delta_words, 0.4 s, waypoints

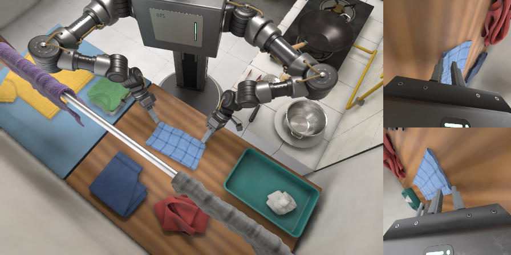R -171 934 423, 38 75 -54, -44 66 61, 23. L 52 936 327, -48 71 -51, -49 -71 -51, 20. Base. Camera 1751, -1 93 38, 100 1 0

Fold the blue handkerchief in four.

R left 26 up 43 away 31 tipaway 0 L right 2 up 34 away 15 tipaway 0 close 1 B500500500
